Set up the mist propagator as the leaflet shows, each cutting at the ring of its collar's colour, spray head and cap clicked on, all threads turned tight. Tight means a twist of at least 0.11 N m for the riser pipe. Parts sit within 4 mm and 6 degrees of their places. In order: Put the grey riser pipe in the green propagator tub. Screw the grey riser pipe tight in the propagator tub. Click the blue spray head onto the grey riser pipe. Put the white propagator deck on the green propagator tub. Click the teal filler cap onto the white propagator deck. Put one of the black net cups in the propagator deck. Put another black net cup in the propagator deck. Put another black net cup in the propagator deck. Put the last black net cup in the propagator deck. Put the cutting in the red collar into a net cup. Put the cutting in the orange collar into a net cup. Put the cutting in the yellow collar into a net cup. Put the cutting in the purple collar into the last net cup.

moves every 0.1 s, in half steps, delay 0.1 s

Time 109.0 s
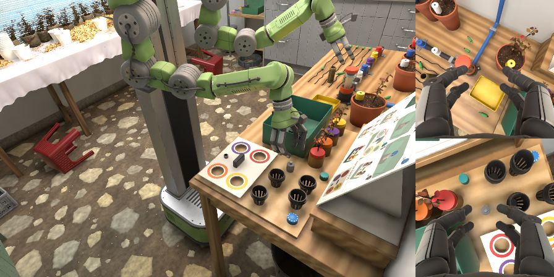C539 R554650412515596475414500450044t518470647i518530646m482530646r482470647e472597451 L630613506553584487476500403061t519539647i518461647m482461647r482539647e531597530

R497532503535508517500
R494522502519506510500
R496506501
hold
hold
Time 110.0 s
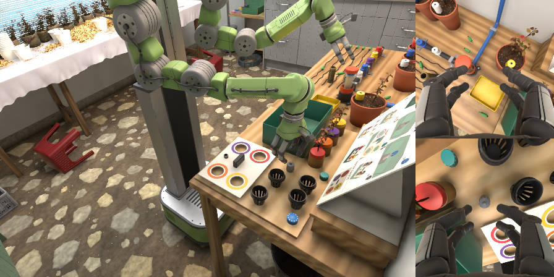C539 R554656413500600499411499454044t518470647i518530646m482530646r482470647e482592444 L630613506553584487476500403061t519539647i518461647m482461647r482539647e531597530

R497522500502500499500
R497546500
R497548500
R499532498
R497518500
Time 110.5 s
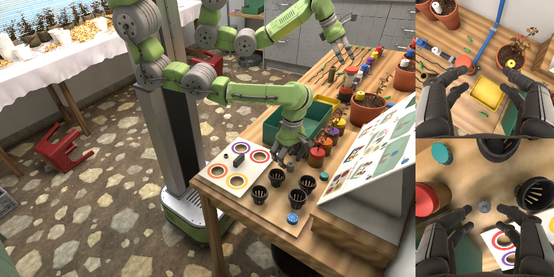C539 R554663413500600500411500454044t518470647i518530646m482530646r482470647e483595443 L630613506553584487476500403061t519539647i518461647m482461647r482539647e531597530

hold
hold
hold
R497498500500498500500t500503500i500498500m500497500r500503500
Rt500508500i500492500m500492500r500509500
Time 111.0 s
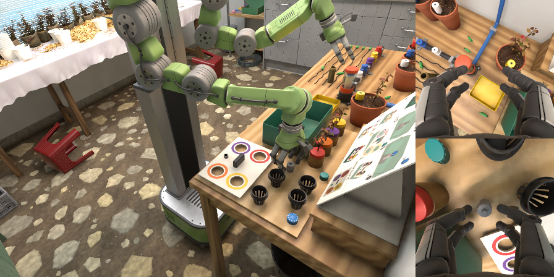C539 R553666413500600500411500454044t518470647i518530646m482530646r482470647e482596443 L630613506553584487476500403061t519539647i518461647m482461647r482539647e531597530

Rt500512500i500488500m500488500r500512500
Rt500512500i500488500m500488500r500512500
Rt500504499i500495499m500494499r500506499
Rt500517493i500476489m500476489r500525489
Rt500531483i500457473m500460474r500541473
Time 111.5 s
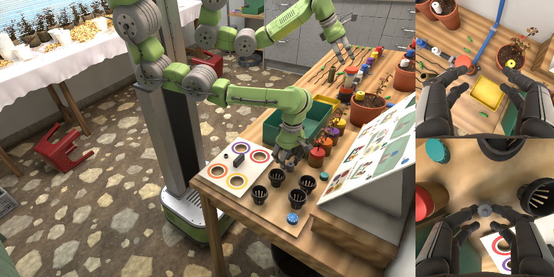C539 R554666413500600500411500454022t518482647i518520647m482517646r482483647e482596443 L630613506553584487476500403061t519539647i518461647m482461647r482539647e531597530

R498492501t500538475i500449461m500456464r500545463
R498460501i500450462m500463470r500537469
R498424501500498500500t500534480i500454469m500467477r500533477
R502398512502490499500t500528485i500460476m500474484r500526483
R506392526500476500500i500460477r500526484
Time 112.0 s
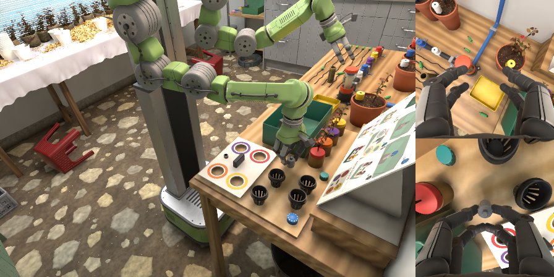C539 R554658413500600500412500453017t518484645i518517645m482505640r482496641e482593444 L630613506553584487476500403061t519539647i518461647m482461647r482539647e531597530

R517406551500454500500t500531482i500456472m500470479r500530478
R525432576501432502500t500534480i500453467m500466475r500534474
R530464592501416502500t500536477i500450463m500464471r500537470e521482532
R534492600500410500500m500464472r500536471e524500535
R534514600500408500500t500535478i500451464m500465473r500536472e524508535 Le500496500
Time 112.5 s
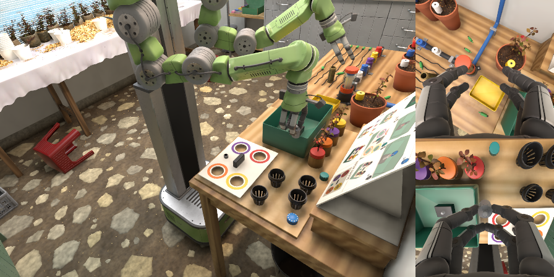C539 R559638428500600500443500418017t519485645i518518645m482504641r482495641e485583449 L630613506553584487476500403061t519539647i518461647m482461647r482539647e531598530

R534522600500408500500e525504536
R531532596502410499500t500535479i500451466r500535473e527514535 L496498501e500496500
R528540589502418499500
R520548561502442499500
R511550532502468499500t500534479i500452466m500466474
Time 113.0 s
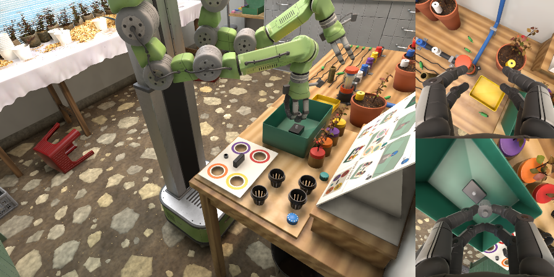C539 R568645454500600500520500402017t519485645i518518645m482504641r482495641e491586459 L630613506553584487476500403061t519539647i518461647m482461647r482539647e531597531

R501536510
hold
R496500498t499532482i500454470m500469478r500532477
Rt499526487i500461478m500475485r500525484
Rt500521491i500468485m500483491r500518490
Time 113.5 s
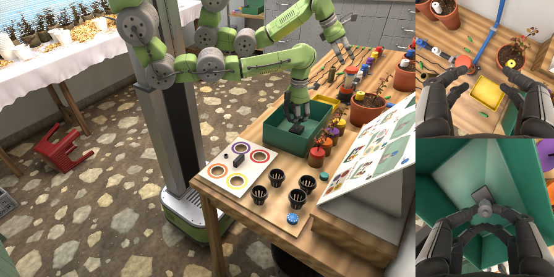C539 R570652458500600500534500406017t519484645i518518645m482505641r482495641e492589460 L630613506553584487476500403061t519539647i518461647m482461647r482539647e531597531

Rt500516494i500475490m500489495r500512495
Rr500512494
Ri500476489r500512494
Rt500516493i500477490m500490495r500511494
Rt500515494i500478491r500510495
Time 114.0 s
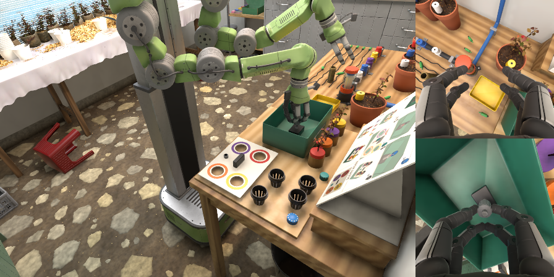C539 R570652458500600501534500406019t518483646i518518646m482505642r482495643e492589460 L630613506553584487476500403061t519539647i518461647m482461647r482539647e531597531

Ri500479491m500491496r500509495
R497500500t500514494i500480492m500492496r500509496
R497508500r500508496
R498518501499500498500
R498522501
R497520500500504500500
R495510504500528500500
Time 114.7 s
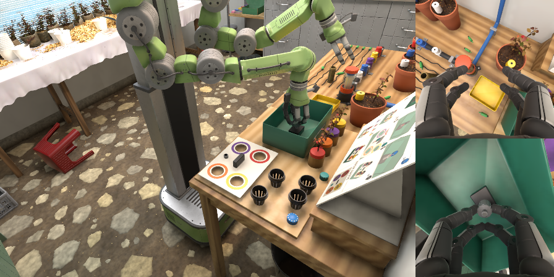C539 R570656458500600500534500406019t518483646i518518646m482506642r482494643e492590460 L630613506553584487476500403061t519539647i518461647m482461647r482539647e531597531

R494506508500556500500t500515494i500478491m500491495r500510495
R495506512500586500500t500519492i500474488m500486493r500515492
R497506515500606500500t500522490i500469485m500482490r500519489
R500506516500616500500t500524488i500466482m500479487r500522487
R504504515500618500500t500527486i500462479m500476484r500525484
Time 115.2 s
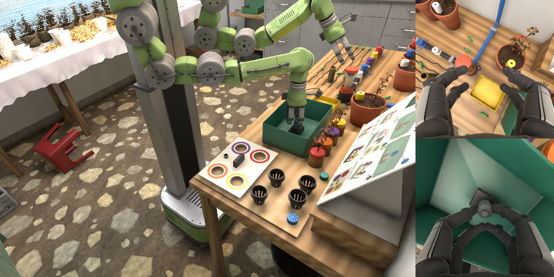C539 R570656461501600500477500403018t518484646i518518646m482505642r482495642e492593461 L630613506553584487476500403061t519539647i518461647m482461647r482539647e531597531

R507504512501616502500t500529485i500460476m500473482r500527482
R508504509501616502500t500528485
R511504507500618500500m500474483
R513504503500618500500r500526482
R513504500502618499500
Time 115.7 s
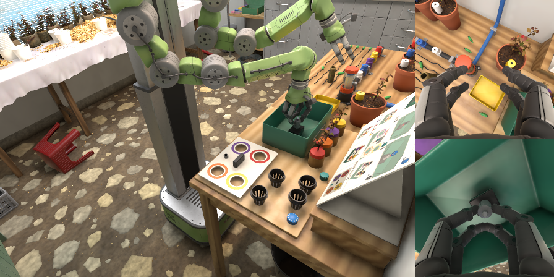C539 R573657464500600499404500472017t518484646i518518646m482505642r482495642e495597463 L630613506553584487476500403061t519539647i518461647m482461647r482539647e531597531

R513504497502618499500
R510504494502618499500e516498497
R509504489502616499500e515498496 Le500496500
R508504488502618499500
R506504485500618500500
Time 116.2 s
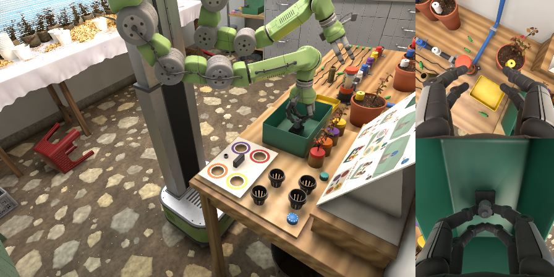C539 R577657462500600500428501569017t518484646i518518646m482505642r482495642e499597462 L630613506553584487476500403061t519539647i518461647m482461647r482539647e530597531

R501504483500618500500
R499504483502618499500
R496504483500616497500
R491504484499616498500
R487504485500618500500
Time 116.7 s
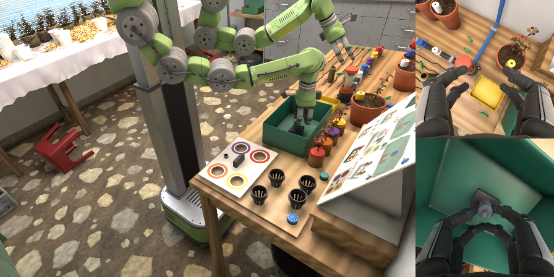C539 R578657458500600500526500597017t518484646i518518646m482505642r482495642e500600460 L630613506553584487476499403061t519539647i518461647m482461647r482539647e530597531

R486504486500618500500
R484504490500618500500
R482504491499618498500
R481504495499618498500
R480504498500614500500
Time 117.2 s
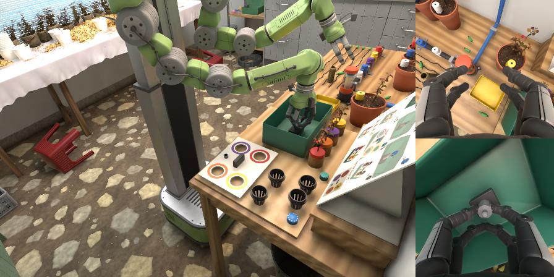C539 R575657456500600500597500525017t518484646i518517646m482505642r482495642e498605459 L630613506553584487476499403061t519539647i518461647m482461647r482539647e530597531

R483504501500598500500
R486504502500578500500
R490504501500546500500
hold
hold
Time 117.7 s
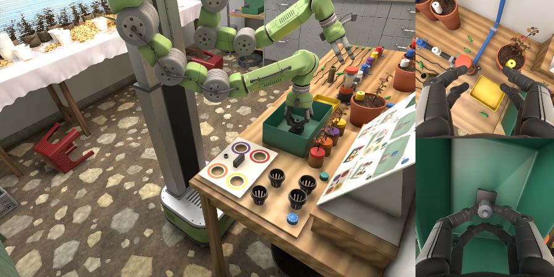C539 R572657456501600500587499451017t518484646i518518646m482505642r482495642e495608459 L630613506553584487476499403061t519539647i518461647m482461647r482539647e530597531

R495504497498500501500
Rt501528485i499460476m500473482r500527482
Ri499459475
R497498500500500500500i499460476
Ri499459475
Ri499459475
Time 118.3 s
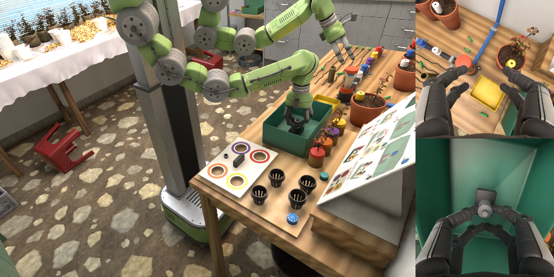C539 R572657456501600500587500450017t519484646i518518646m482505642r482495642e495608459 L630613506553584487476499403061t519539647i518461647m482461647r482539647e530597531

Ri499460475
Rt499524488i499464481m500477486r500523485
R496500498t500511496i500484494m500490495r500511495
R496502498t500499500i500500501m500501500r500499500
Ri500501500m500502500r500498500
R497502497498498501500t500499500i500501500m500502500r500497500
R500502497498478501500t500498500i500501500m500502500r500498500
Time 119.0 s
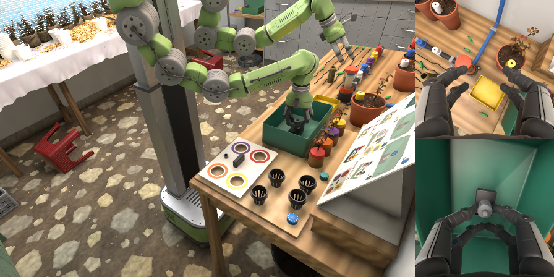C539 R572657456501600500587500450022t519482646i518520647m482507642r482493643e495608459 L630613506553584487476499403061t519539647i518461647m482461647r482539647e530597531

R506500498500450500500t500496499i500503499m500505500r500495500
R510498497500420500500t500492500i500507500m500513503r500487503
R513496497500400500500t500494500i500506500m500514503r500486503
R514498501500390500500t500498501i500502501m500511503r500488503
R514498504500386500500m500506502
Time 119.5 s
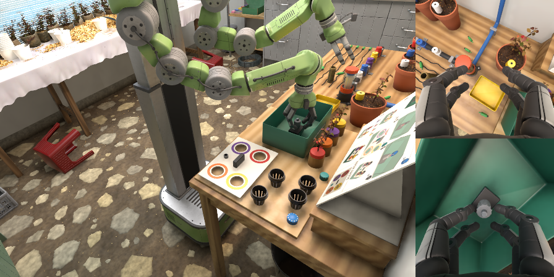C539 R575657455500600500599500511035t519474646i518526646m482520645r482480645e497606459 L630613506553584487476500403061t519539647i518461647m482461647r482539647e530597531

R512498508500384500500i500499500m500503501
R509498511500384500500
R507498515500386500500m500501500
R507498515500386500500
R503498516500386500500
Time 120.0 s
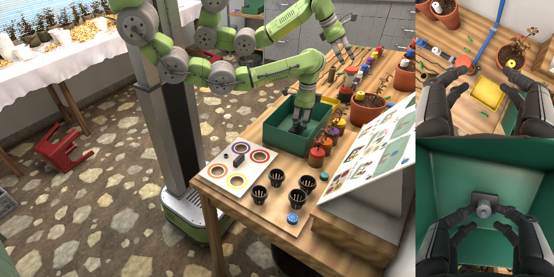C539 R578657458500600500540500591034t519475647i518525646m482524646r482476646e501601460 L630613506553584487476500403061t519539647i518461647m482461647r482539647e530597531

R499498517500386500500
R493498516500386500500
R490498516500386500500
R486500514500386500500
R485500513500386500500
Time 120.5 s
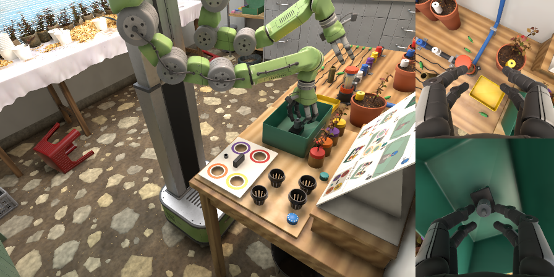C539 R578657463500600500441500581034t519475647i518525646m482525646r482476646e500599462 L630613506553584487476500403061t519539647i518461647m482461647r482539647e530597531

R484498509500386500500
R481498505500384500500
R480498504500386500500
R479500500498386501500
R481498495498386501500
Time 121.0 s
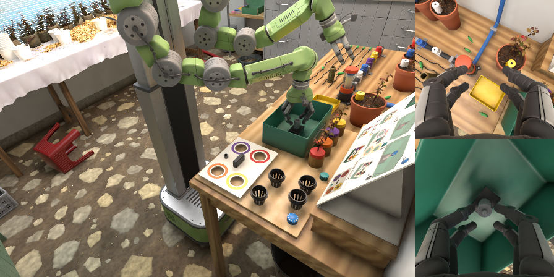C539 R574657464501600500400501490034t519475647i518525646m482525646r482476646e496599463 L630613506553584487476499403061t519539647i518461647m482461647r482539647e530597531

R481500493501386502500
R485498492501400502500
R489498491500420500500
R494498492500450500500
Re499484498 Le502502499
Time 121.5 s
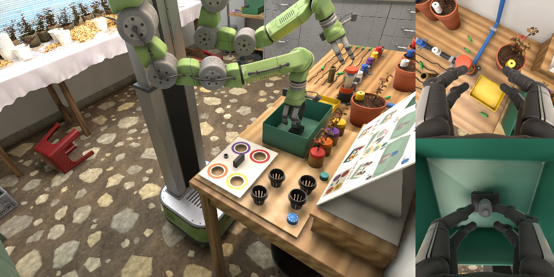C539 R570657463500600500444500417034t519475647i518525646m482525646r482476646e493597462 L630613506553584487476500403061t519539647i518461647m482461647r482539647e530597531

hold
hold
hold
hold
Rt499504500i500496500m500496500r500504500
Rt499510500i500490500m500491500r500509500
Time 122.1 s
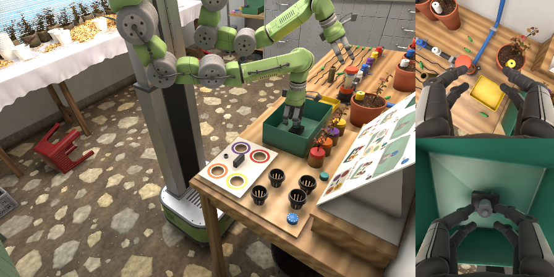C539 R570657462500600500447500415033t519476647i518525646m482525646r482476646e493595462 L630613506553584487476500403061t519539647i518461647m482461647r482539647e530597531

R497498500500502500500t500505499i500493499m500493499r500507499
R498498501500506500500t500518492i500474489m500474489r500526489
R501500504500528500500t500530483i500457473m500459474r500541474
R504502507499556498500t500538475i500449460m500455464r500545464
R508502509499586498500m500464471r500536471
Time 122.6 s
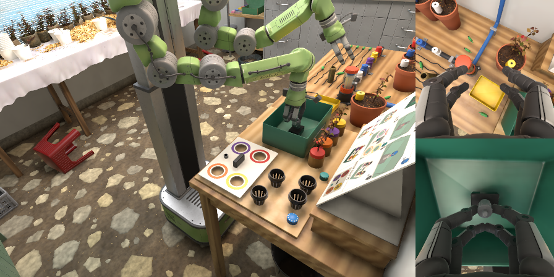C539 R571658463500600500435500424018t518484645i518518645m482505640r482495640e493596462 L630613506553584487476500403061t519539647i518461647m482461647r482539647e530597531

R511504509500608497500t500537476i500449460m500463471r500537471
R514504507502618499500
R515502503502618499500
R514502498500618500500
R513502497500618500500
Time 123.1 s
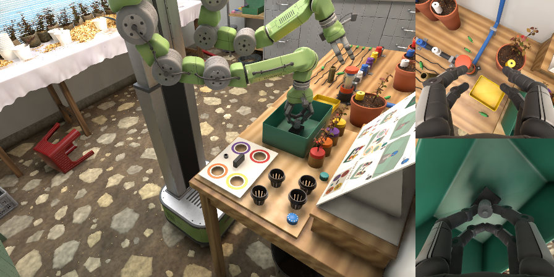C539 R575658464500600500401500512017t518485645i518518645m482505641r482496641e497598463 L630613506553584487476500403061t519539647i518461647m482461647r482539647e530597531

R512502493502620499500
R509502489500620497500
R507502486500618497500
R504502486502618499500
R500502484502620499500
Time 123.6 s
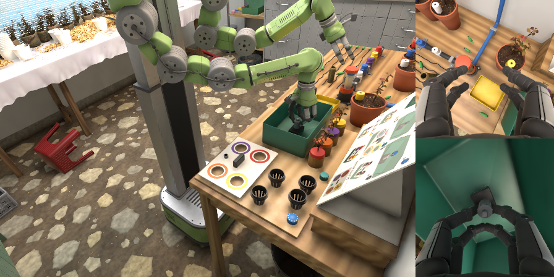C539 R578658461500600500464501593017t518484645i518517645m482505641r482496641e500599462 L630613506553584487476500403061t519539647i518461647m482461647r482539647e530597531

R497502484500620500500
R493502485500620500500
R490502485499618498500
R487502487500618497500
R484502490502620499500
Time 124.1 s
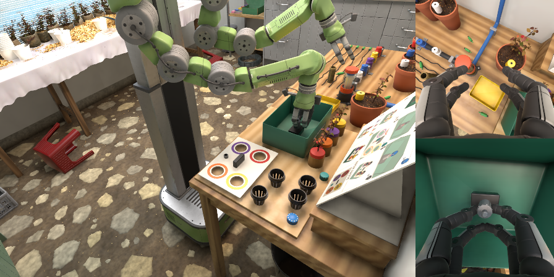C539 R577658457500600499565500576017t518484645i518517645m482505641r482496641e501602460 L630613506553584487476500403061t519539647i518461647m482461647r482539647e530597531

R482502494500620500500
R482502497500620500500
R480502501499620498500
R481502503499616498500
R484502506500600500500
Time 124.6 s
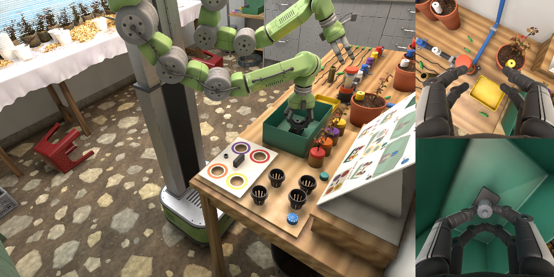C539 R573658456500600500597499477017t518484645i518517645m482505641r482496641e497607459 L630613506553584487476500403061t519539647i518461647m482461647r482539647e530597531

R488502505500578500500
R493502504500544500500
R496502501500516500500
hold
hold
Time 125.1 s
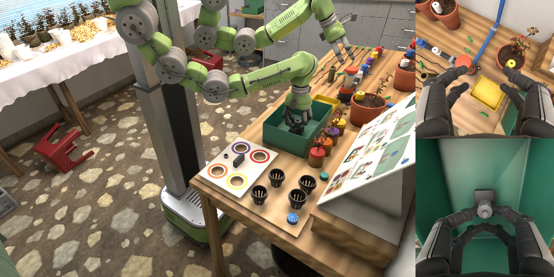C539 R571659457500600500576500435017t518484645i518517645m482505641r482496641e495609459 L630613506553584487476500403061t519539647i518461647m482461647r482539647e531597531

R497500500t501520490i500469485m500479487r500521487
R497498500t500501500i500499500m500499500r500501500
R499496498t500499500i500501500m500501500r500499500
R499496498500496500500t500499500i500501500
R500496497500474500500t500499499i500501499m500501499r500499499
R505496496500446500500t500499500i500502500m500501500r500499500
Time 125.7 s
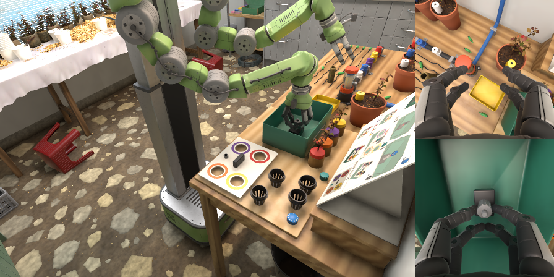C539 R571658456500600500577500436023t518481645i518520646m482507642r482493642e495609459 L630613506553584487476500403061t519539647i518461647m482461647r482539647e530597531

R509498495500418500500t500494500i500505500m500511502r500489502
R512498495500398500500t500493501i500505501m500514504r500486504
R514498498500390500500t500495501i500503501m500513504r500487504
R514498501500388500500t500499501m500509503r500491503
R512498505500390500500
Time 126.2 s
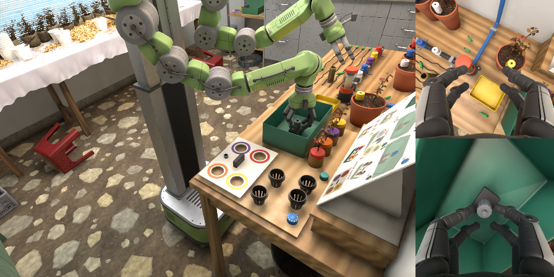C539 R574658455500600500600500506034t518474646i518525646m482520645r482481645e498606459 L630613506553584487476500403061t519539647i518461647m482461647r482539647e530597531

R512496508500390500500m500503501r500497501
R509498511500390500500
R506500513500388500500
R504498515500388500500t501500500
R503498516500390500500
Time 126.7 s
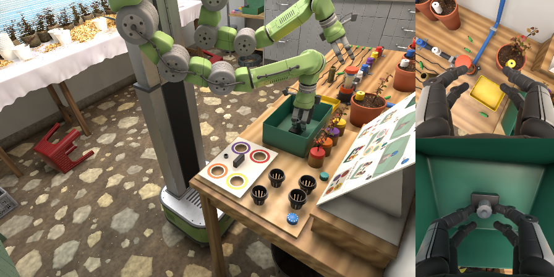C539 R578658458500600500548500588034t518475646i518525646m482524647r482476647e501602460 L630613506553584487476500403061t519539647i518461647m482461647r482539647e530597531

R499498517500390500500
R494498518500388500500
R490498516500390500500
R487498513500390500500
R485498510500390500500
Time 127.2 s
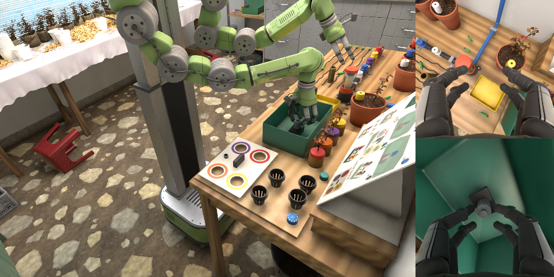C539 R578658462500600499451500587034t519475646i518525646m482524647r482476647e500600462 L630613506553584487476500403061t519539647i518461647m482461647r482539647e530597531

R484500509500388500500
R482500507500388500500
R480498504500390500500
R479498500500390500500
R481498495498388501500
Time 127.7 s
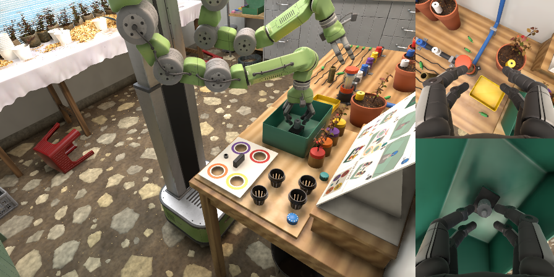C539 R574658464501600500400501505034t519475646i518525646m482525647r482476647e496600463 L630613506553584487476499403061t519539647i518461647m482461647r482539647e530597531

R484498493498388501500
R484498490501392502500
R487500490501408502500
R491500492500428500500
R493500495500458500500
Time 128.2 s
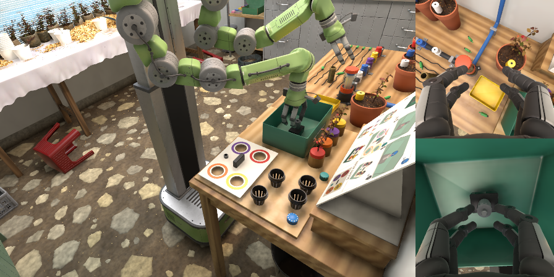C539 R571658463500600500439500421034t519475646i518525647m482525647r482476647e493599462 L630613506553584487476499403061t519539647i518461647m482461647r482539647e530597531

hold
hold
hold
Rt500505500i500495500m500494500r500506500
Rt500511500i500489500m500489500r500510500
Rt500505499i500492498m500492498r500508498
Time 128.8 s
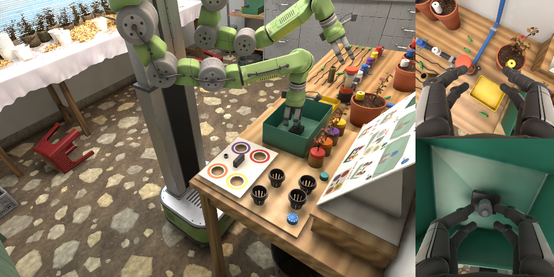C539 R570658462500600500455500411032t519476646i518524647m482524647r482477647e492598462 L630613506553584487476500403061t519539647i518461647m482461647r482539647e530597531

R497498500500506500500t500517493i500474489m500474489r500526489
R500500503500530500500t500530483i500457472m500460473r500541473
R504500507499558498500t500538475i500449460m500457464r500544464
R508502509499586498500i500450461m500463469r500537469
R511502509500606500500t500538475i500449460m500463470r500538469
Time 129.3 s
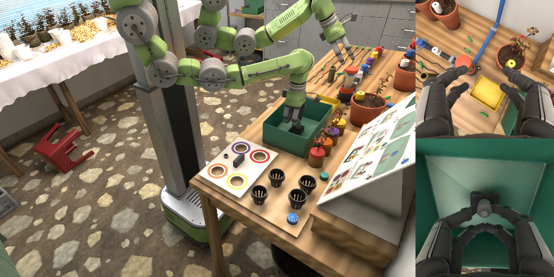C539 R571658463500600500437500423018t519483645i518517645m482505640r482495641e493599462 L630613506553584487476500403061t519539647i518461647m482461647r482539647e530597531

R514502507502616499500t500537476
R515502503502618499500
R514502498500620500500
R515502496500620500500
R514502491499620498500
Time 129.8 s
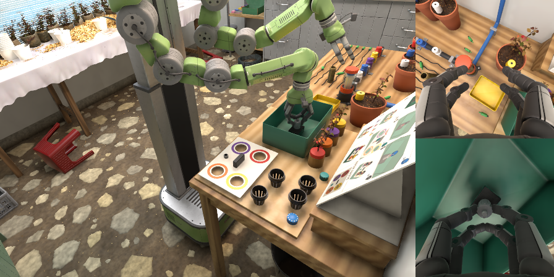C539 R575659464500600500401500514017t519484645i518517645m482505640r482496641e498600463 L630613506553584487476500403061t519539647i518461647m482461647r482539647e530597531

R511502488499618498500
R507502486500618497500
R504502483500620497500
R500502482502620499500
R497502481500620500500
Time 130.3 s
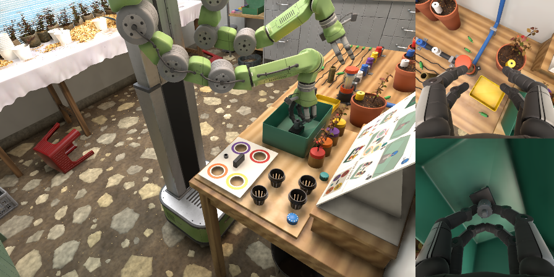C539 R579659461500600500466501594017t519484645i518517645m482505640r482496641e501601462 L630613506553584487476500403061t519539647i518461647m482461647r482539647e530597531

R493502482500618500500
R489502483499620498500
R486502486500620500500
R483502489500620500500
R481502493500618500500
